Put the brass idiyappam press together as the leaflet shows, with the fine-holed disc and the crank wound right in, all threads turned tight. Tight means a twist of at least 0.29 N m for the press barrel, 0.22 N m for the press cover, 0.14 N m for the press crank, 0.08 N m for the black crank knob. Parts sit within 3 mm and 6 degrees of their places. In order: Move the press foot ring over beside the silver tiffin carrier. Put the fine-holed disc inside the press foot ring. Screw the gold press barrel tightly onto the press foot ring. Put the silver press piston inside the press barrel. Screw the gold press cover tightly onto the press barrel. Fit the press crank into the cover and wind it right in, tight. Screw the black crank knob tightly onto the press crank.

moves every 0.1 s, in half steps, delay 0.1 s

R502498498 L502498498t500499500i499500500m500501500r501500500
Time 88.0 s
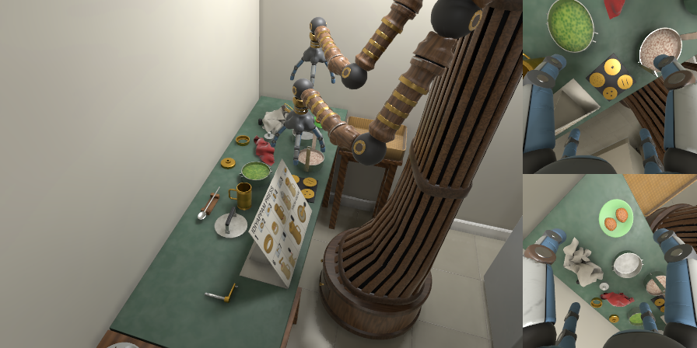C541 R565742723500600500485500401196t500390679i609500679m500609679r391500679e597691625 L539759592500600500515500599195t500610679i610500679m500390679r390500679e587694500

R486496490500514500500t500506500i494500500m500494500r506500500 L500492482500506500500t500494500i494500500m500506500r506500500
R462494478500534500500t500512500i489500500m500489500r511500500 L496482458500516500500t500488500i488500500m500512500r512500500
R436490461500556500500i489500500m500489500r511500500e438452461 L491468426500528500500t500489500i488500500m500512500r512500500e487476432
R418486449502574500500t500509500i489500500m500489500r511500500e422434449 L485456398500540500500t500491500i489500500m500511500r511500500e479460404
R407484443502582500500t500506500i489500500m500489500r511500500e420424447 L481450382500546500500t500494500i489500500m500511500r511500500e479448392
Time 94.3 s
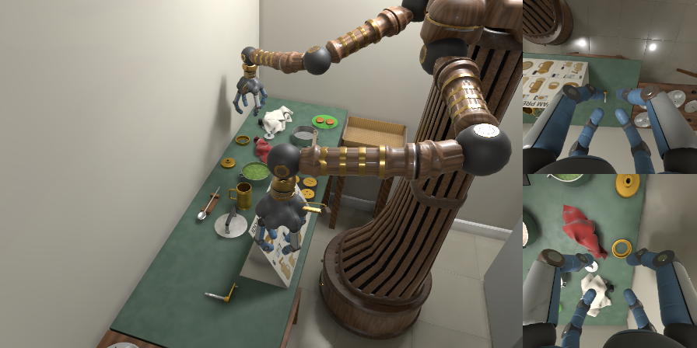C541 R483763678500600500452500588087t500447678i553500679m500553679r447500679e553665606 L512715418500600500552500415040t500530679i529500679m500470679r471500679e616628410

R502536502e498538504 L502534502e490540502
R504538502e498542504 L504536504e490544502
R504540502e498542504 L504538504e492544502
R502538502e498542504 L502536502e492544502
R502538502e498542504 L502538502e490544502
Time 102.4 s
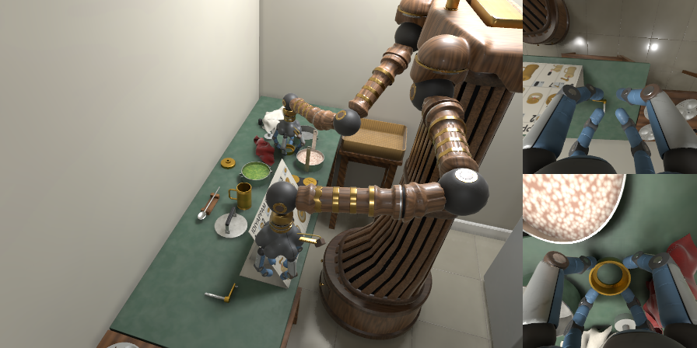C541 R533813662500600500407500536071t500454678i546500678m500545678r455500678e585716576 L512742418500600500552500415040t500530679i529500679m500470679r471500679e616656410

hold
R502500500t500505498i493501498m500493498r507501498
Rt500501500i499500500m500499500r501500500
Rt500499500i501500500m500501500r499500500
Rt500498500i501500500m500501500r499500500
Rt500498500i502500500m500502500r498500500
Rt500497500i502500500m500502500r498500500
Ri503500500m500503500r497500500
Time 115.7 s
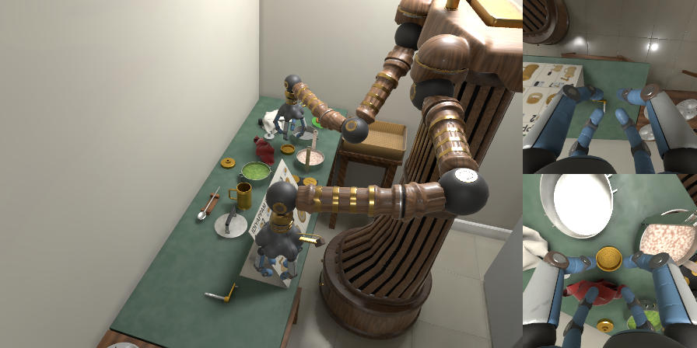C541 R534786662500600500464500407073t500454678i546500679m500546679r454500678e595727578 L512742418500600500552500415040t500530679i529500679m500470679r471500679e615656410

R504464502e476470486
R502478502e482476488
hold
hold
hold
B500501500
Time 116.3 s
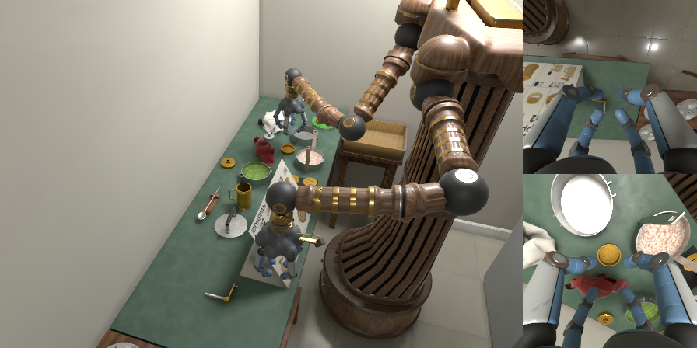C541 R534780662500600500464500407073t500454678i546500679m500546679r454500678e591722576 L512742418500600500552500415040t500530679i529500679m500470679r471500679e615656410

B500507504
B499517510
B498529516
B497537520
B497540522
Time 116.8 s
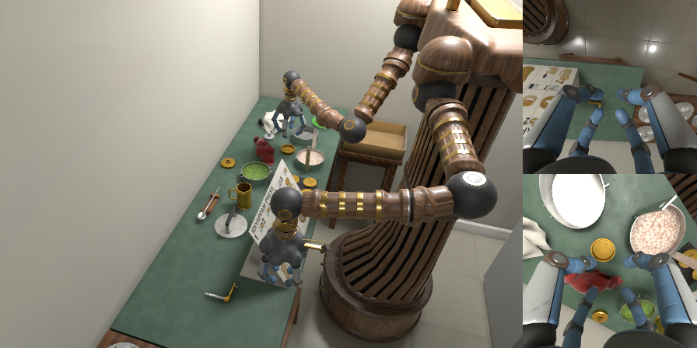C541 R532780656500600500466500406073t500454678i546500679m500546679r454500678e591722567 L515742412500600499554499416040t500530679i529500679m500470679r471500679e619657403

B497537520
B497529516
B498517510
hold
hold
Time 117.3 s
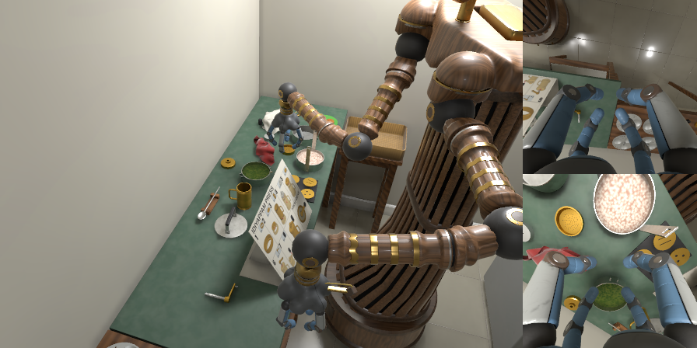C541 R526779624500600501473501404073t500454678i546500679m500546679r454500678e590722545 L526743380500600501560501420040t500530679i529500679m500470679r471500679e630656383

hold
hold
hold
hold
hold
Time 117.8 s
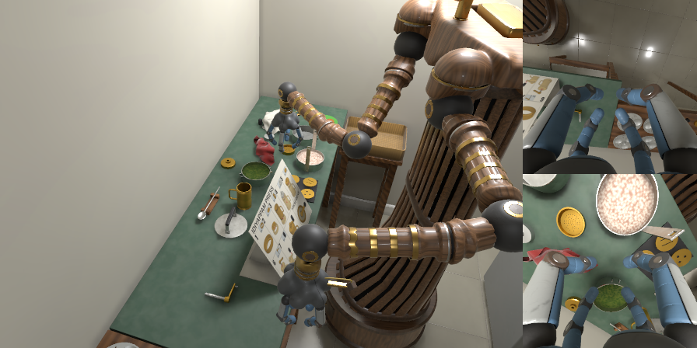C541 R526780627500600500473500404073t500454678i546500679m500546679r454500678e591722546 L526742382500600500560500420040t500530679i529500679m500470679r471500679e630656383

hold
hold
hold
R488496479500492500500t500495500i505500500m500504500r495500500
R471494453500484500500t500493500i507500500m500506500r494500500
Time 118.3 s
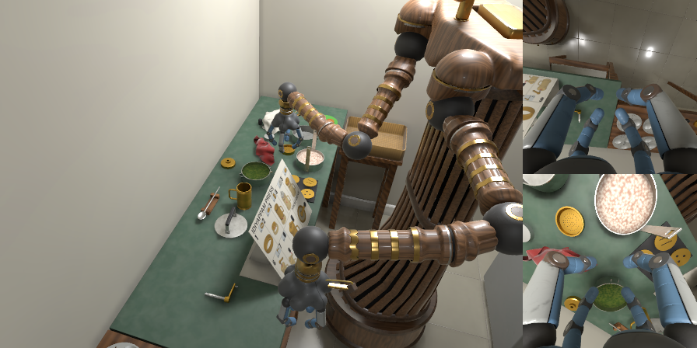C541 R526780626500600500473500404073t500454678i546500679m500546679r454500678e590722545 L526742381500600500560500420040t500530679i529500679m500470679r471500679e630656383

R451490427500474500500i506500500m500506500e510488481
R439490411500468500500e506482479
R432488403500464500500e504482480
R432488402500464502500e500482484
R434488403498464502500e493480487
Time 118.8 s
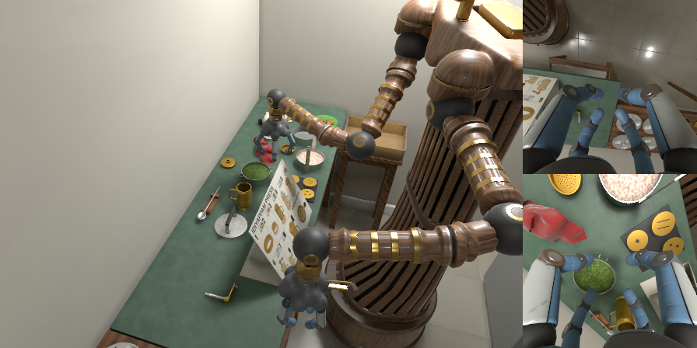C541 R512778605501600501498501400086t500447679i553500679m500553679r448500679e592719541 L526743381500600500560500420040t500530679i529500679m500470679r471500679e630656383

R434488401498464502500e487478491
R432488401498464502500e483474492
R430488400498464502500e477472494
R432488403500464502500e470470497
R435492407500464502500e468470501
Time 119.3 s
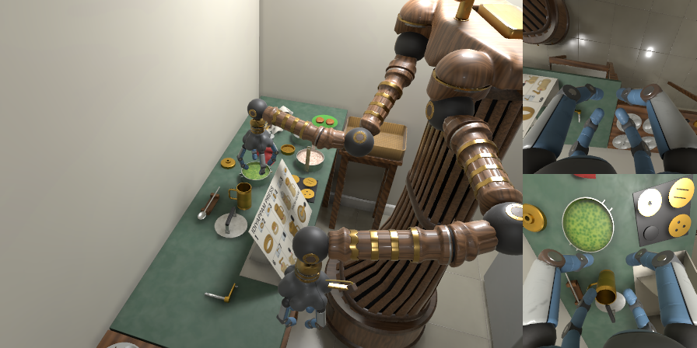C541 R493775578501600501532500405086t500447679i553500679m500553679r448500679e588713539 L526742381500600500560500420040t500530679i529500679m500470679r471500679e630656383

R447508424498470504500
R463528448498478504500
R483534474498486502500
R496528496
R502518504
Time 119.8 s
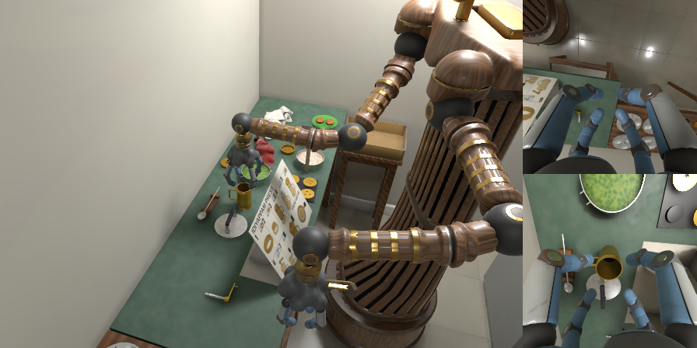C541 R480779559501600502555501416086t500447679i553500679m500553679r448500679e582710541 L526742381500600500560500420040t500530679i529500679m500470679r471500679e630656383

R504508504498500502500
hold
hold
hold
R502504502500472500500e497502506
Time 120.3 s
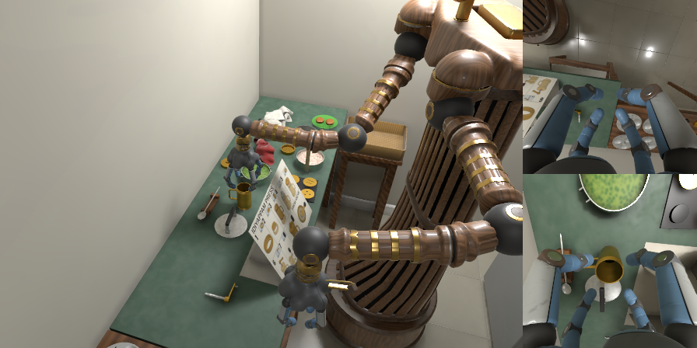C541 R480782559500600500555500417086t500447679i553500679m500553679r448500679e583711541 L526742381500600500560500420040t500530679i529500679m500470679r471500679e630656383

R502510502500444500500
R502524502500442500500
R502536502498456502500
R502538504498476502500
R502530504e495504508
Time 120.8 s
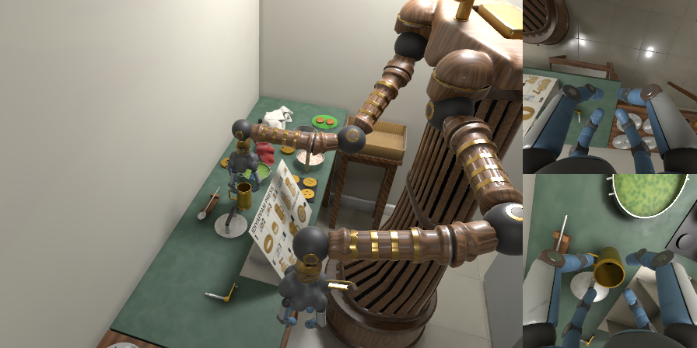C541 R480787559500600500583500444086t500447679i553500679m500553679r448500679e583716545 L526742381500600500560500420040t500530679i529500679m500470679r471500679e630656383

R502518502500500500500
R502506500
hold
hold
hold
hold
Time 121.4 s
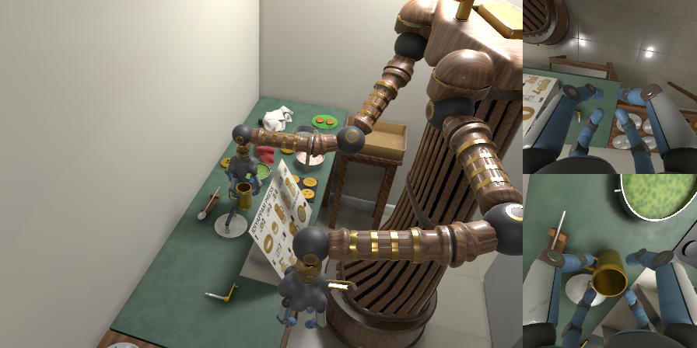C541 R480792560500600500584500446086t500447679i553500679m500553679r448500679e583717546 L526742381500600500560500420040t500530679i529500679m500470679r471500679e630656383

Rt500504500i495500500m500495500r504500500
hold
Rt500504500i495500500r504500500
Rt500504500i495500500m500495500r504500500
Rt500504500i495500500m500495500r504500500
Rt500504500i495500500m500495500r504500500
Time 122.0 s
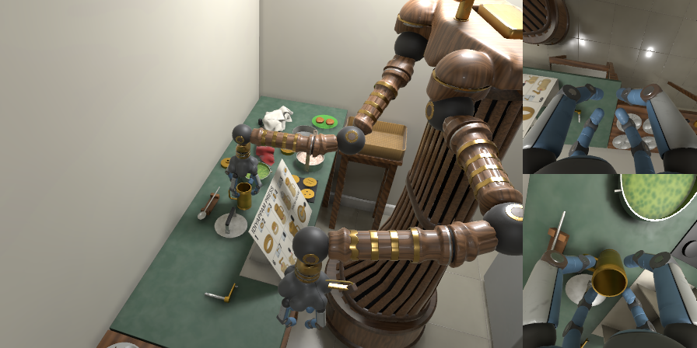C541 R480792560500600500584500446077t500452678i547500679m500548679r452500678e583717546 L526742381500600500560500420040t500530679i529500679m500470679r471500679e630656383

Rt500504500i495500500m500495500r504500500
Rt500504500i495500500m500495500r504500500
Rt500504500i495500500m501500500r504500500
Rt500504500i495500500m500501500r499500500
Rt500504501i495500500
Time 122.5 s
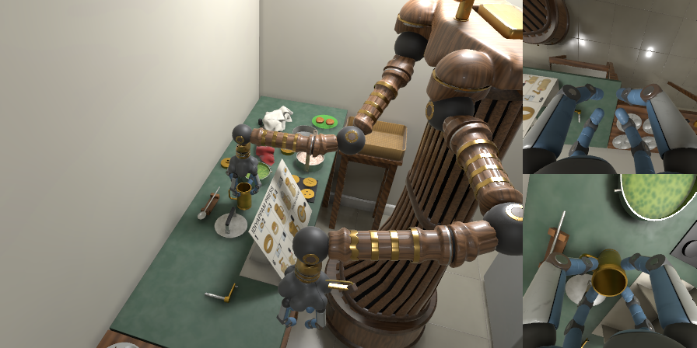C541 R480792559500600500584500446065t500458678i540500679m500543679r456500679e583716546 L526742381500600500560500420040t500530679i529500679m500470679r471500679e630656383

Rt500504501i500500499
Rt500499500i498500499m500498499r501500500
Rt500507496i488500495m500487495r513500496
Rt500514493i476500490m500476491r524500491
Rt500520491i470500486m500470487r530500487
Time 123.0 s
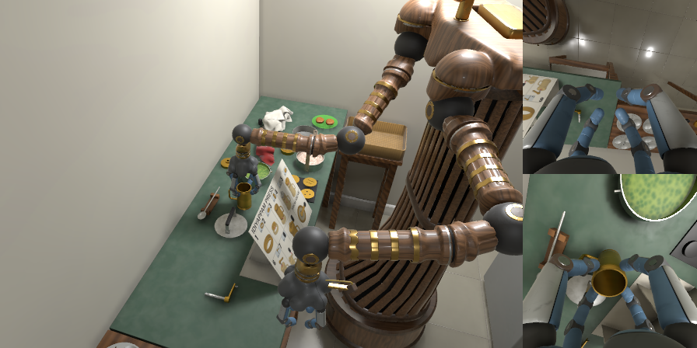C541 R480792560500600500584500446061t500462678i537500678m500542678r457500678e583717546 L526742381500600500560500420040t500530679i529500679m500470679r471500679e630656383

Rt500518492
hold
hold
hold
Rr529501487
R502496500
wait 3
R504468500500504500500
R504436502500508500500
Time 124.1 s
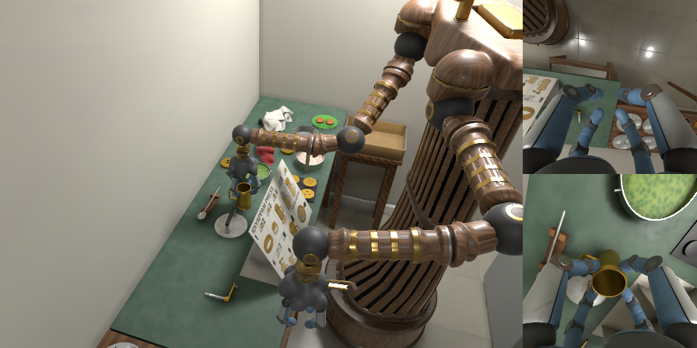C541 R479792559500600500584500446059t500462678i536500678m500541678r457499678e583717546 L526742381500600500560500420040t500530679i529500679m500470679r471500679e630656383

R507404513500512502500e494468477
R517392530500518500500e496466476
R536416562500528500500e504484484
R552456596500538500500e511506495
R561484615500540498500e510516505
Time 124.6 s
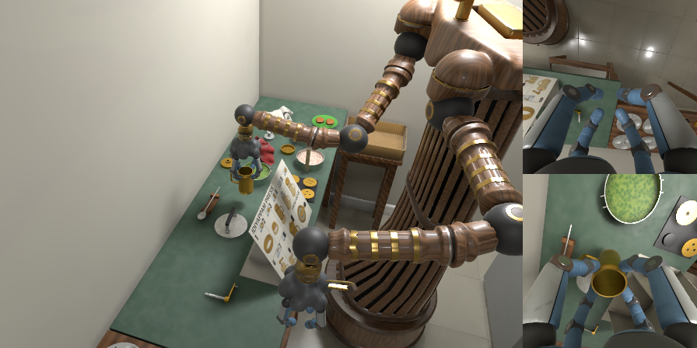C541 R483771566499600500575501434059t500462678i536500678m500541678r457499678e585712541 L526742381500600500560500420040t500530679i529500679m500470679r471500679e631656383

R562494617500538498500e507518511
R562498617500538498500e503518514
R565498615500538498500e498518516
R562498617500538498500e492516519
R562498617502538498500e486512523
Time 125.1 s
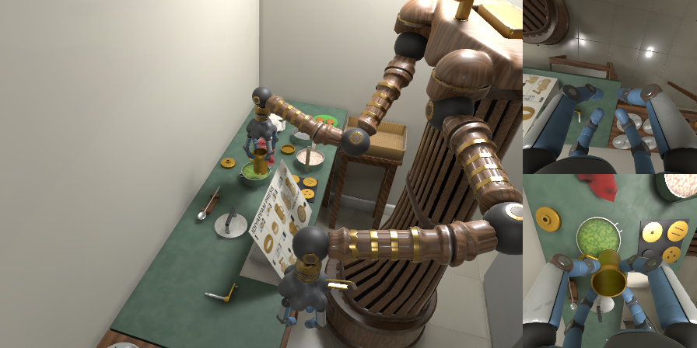C541 R499769597499600500546500411059t500462678i536500678m500541678r457499678e587717543 L526742381500600500560500420040t500530679i529500679m500470679r471500679e630656383

R562498617502538498500e481512526
R564498619500538498500e477510532
R564498617500538500500e472508535
R563496615500538500500e468506537
R563498615502538498500e463506542
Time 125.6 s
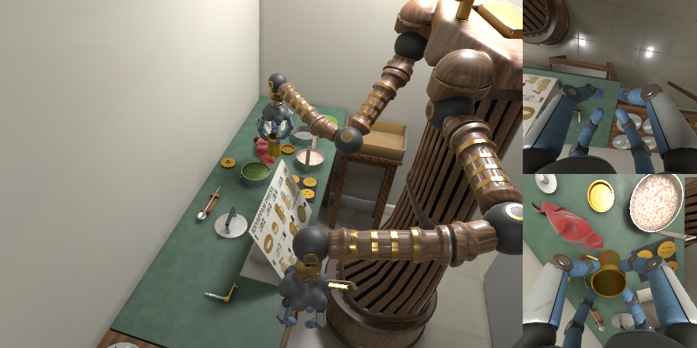C541 R516769628499600499512500401059t500462678i536500678m500541678r457499678e582720551 L526742381500600500560500420040t500530679i529500679m500470679r471500679e630656383

R561498615502538498500e461504548
R561508613502538500500e462504554
R556522604500536500500i472500486m499473488r529502487e466506553
R537550568500526500500e488514535
R517572530502514500500e513522511
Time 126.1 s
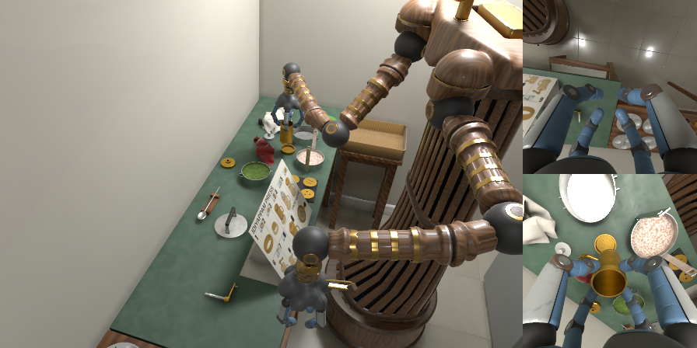C541 R532772658500600499476499403059t500462678i536500678m500541678r457499678e571722565 L526742381500600500560500420040t500530679i529500679m500470679r471500679e630656383

R505562507502508498500e518518498
R502536498502504500500e513510495
R502516500e508504497
R502506502
hold
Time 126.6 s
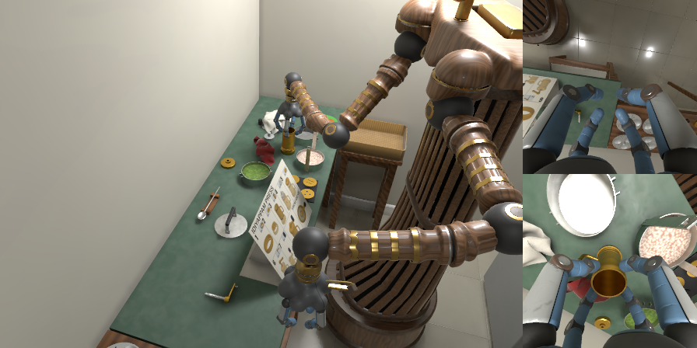C541 R534785662500600500468500405059t500462678i536500678m500541678r457499678e574726567 L526742381500600500560500420040t500530679i529500679m500470679r471500679e630657383

hold
hold
hold
R502498500
hold
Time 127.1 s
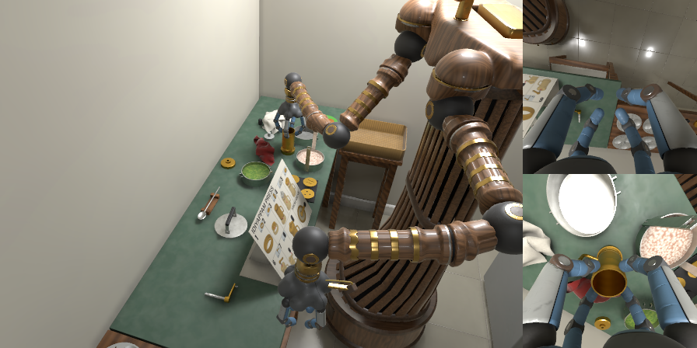C541 R534786662500600500468500405059t500462678i536500678m500541678r457499678e574726567 L526742381500600500560500420040t500530679i529500679m500470679r471500679e630656383

R502500500
hold
hold
hold
R504500502
R506502505
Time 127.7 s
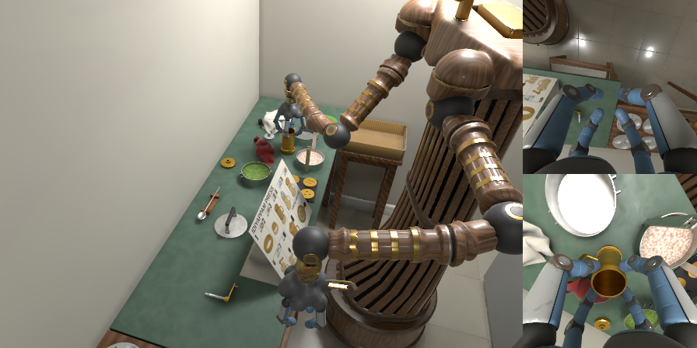C541 R534786662500600500468500405059t500462678i536500678m500541678r457499678e575726567 L526742381500600500560500420040t500530679i529500679m500470679r471500679e630656383

R506506505500492500500
R504506502500476500500
R502508502500466500500
R504508504500462500500
R504506504500462500500
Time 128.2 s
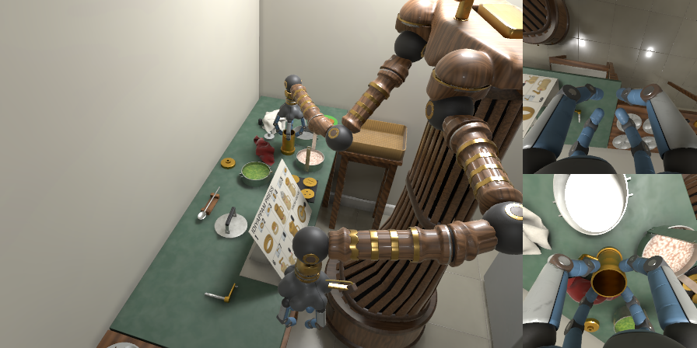C541 R534789662500600500487500401059t500462678i536500678m500541678r457499678e578730569 L526742381500600500560500420040t500530679i529500679m500470679r471500679e630656383

R502506502500462502500
R502508502500470502500
R502510502
hold
R502508502t500517493i472498487r530504487
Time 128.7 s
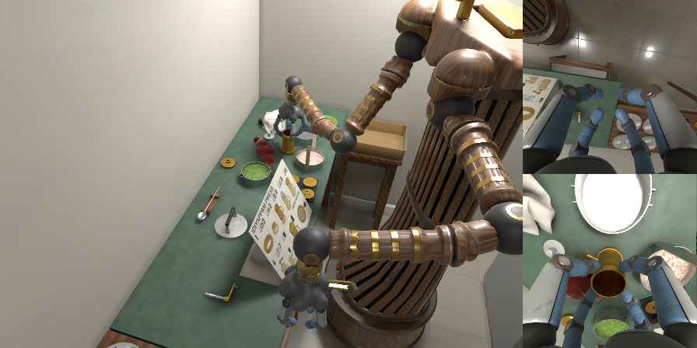C541 R535790662499600501511501401059t500463678i536501678m499541678r457498678e583736572 L527742381500600500560500420040t500530679i529500679m500470679r471500679e630656383

hold
hold
hold
R502506500498546500500t500522490i466498482m501466484r537504482
R502508498498592500500t500523489i464498480m501464482r539504480e453444465
R502508498500610498500m499464482e444428460
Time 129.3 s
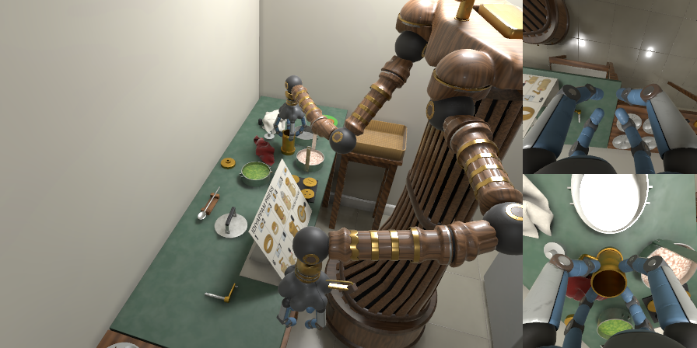C541 R534789662499600500498500400059t500463678i536499678m500541678r457500678e581734571 L527742381500600500560500420040t500530679i529500679m500470679r471500679e630656383

R502506498500614498500i463499479e447428466
R502506498500612500500
R500506498500608500500e454430479
R500506498500608500500
R500506498500608500500e457432490
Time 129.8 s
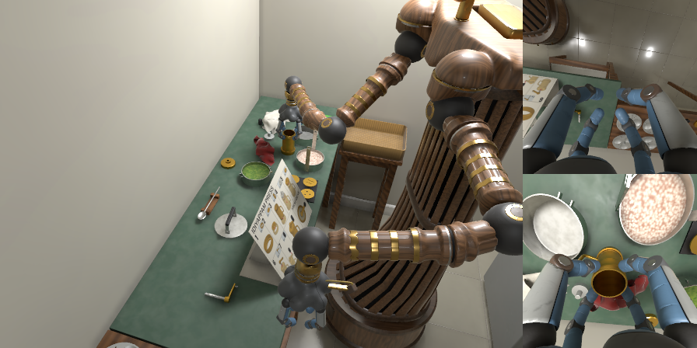C541 R534790661500600500413500450059t500463678i536499678m501541678r458500678e567715563 L526742381500600500560500420040t500530679i529500679m500470679r471500679e630656383

R500506500500608500500i463500479m497464482r538501480
R498506500500608500500e462434500
R498506500500608500500
R500506502500606502500e465438506
R500506502500604502500
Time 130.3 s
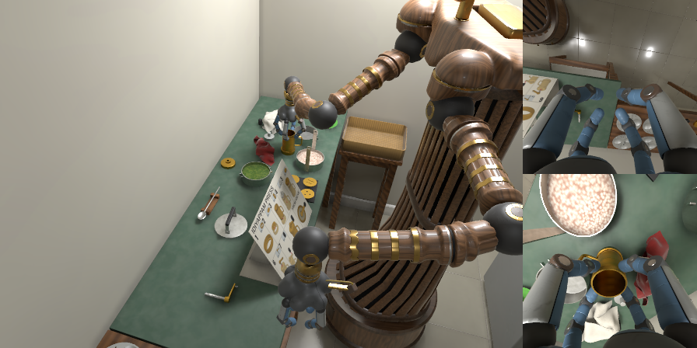C541 R534790661500600500411500546059t500463678i536499678m500541678r458500678e556698562 L526742381500600500560500420040t500530679i529500679m500470679r471500679e630656383

R500506502500602500500
R500506504500602500500e472446517
R500506504500604500500
R500506504500604500500
R502506504500602502500e478454520
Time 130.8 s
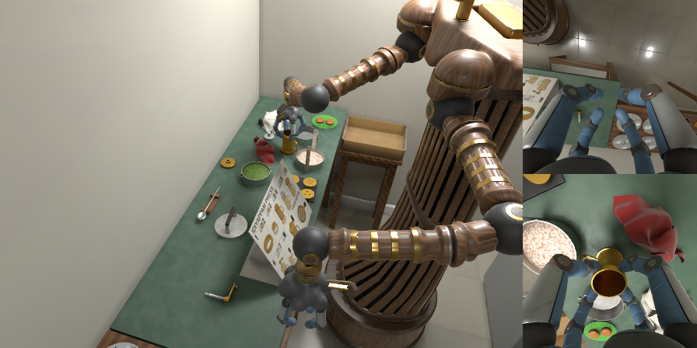C541 R533790661500600500487500599059t500463678i536499678m500541678r458500678e548682566 L526742381500600500560500420040t500530679i529500679m500470679r471500679e630656383

R502506504500602502500
R504506504500604500500
R504506504500604500500i463501479m497464482e481456524
R504506504500604500500
R504506504500604500500
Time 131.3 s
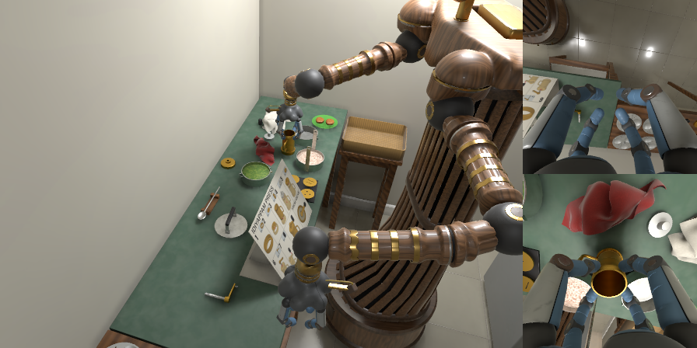C541 R533790662500600500574500567059t500463678i536499678m500541678r458500678e542670572 L526742381500600500560500420040t500530679i529500679m500470679r471500679e630657383

R506506505500602500500e488466523
R506506503500602500500
R506506503500604500500e487462527
R506506503500604500500
R506506501500602500500
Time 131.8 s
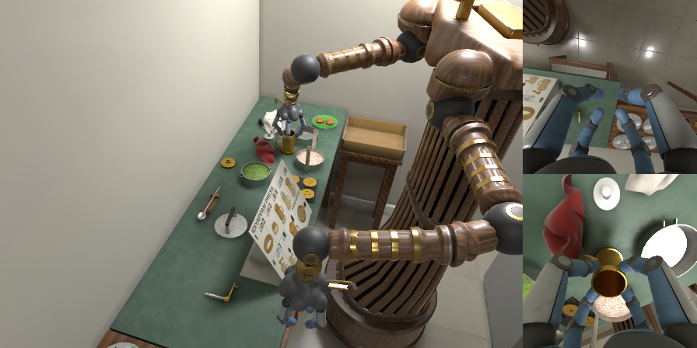C541 R533790663500600500598500478059t500463678i536500678m500541678r458499678e538659579 L526742381500600500560500420040t500530679i529500679m500470679r471500679e630657383

R506506501500602500500e491468525
R506506501500604500500
R504506498500602500500
R504506498500598500500e494476523
R504506498500574500500
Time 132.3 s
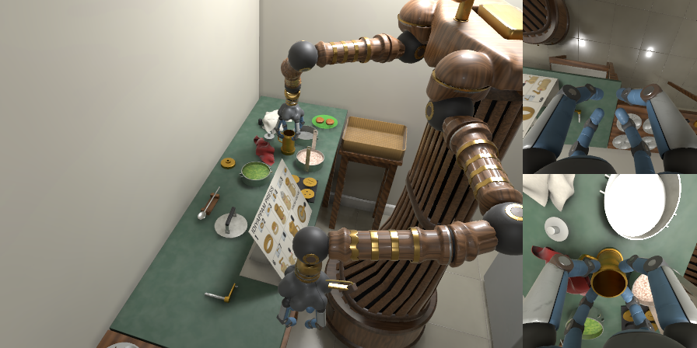C541 R534790663500600500538500408059t500463678i536500677m500541678r458499678e536651585 L526742381500600500560500420040t500530679i529500679m500470679r471500679e630657383

R502506500500534500500
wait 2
Rt500521490i465500480m497465483r537502481
R502504502t500510496i482500493m499482494r519501493
R502500502t500499500i499500500m500499500r501500500
R500496500i501500500m500501500r499500500
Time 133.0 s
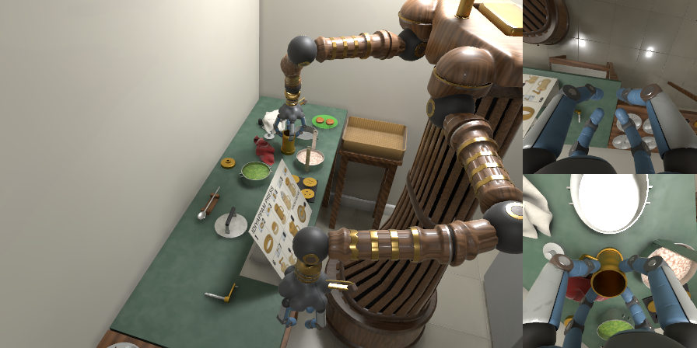C541 R534790662500600500507500400059t500463678i536500678m500541678r457499678e536648588 L526742381500600500560500420040t500530679i529500679m500470679r471500679e630656383

R498494498t500499500i501500500m500501500r499500500
R498490498t500499499i501500499m500501499r499500499
R498488498500494500500t500497499i502500499m500503499r497500499
R498492498500460500500t500497500i502500499m500504500r497500500
R500498500500422500500t500497500m500502500r499500500e504522476
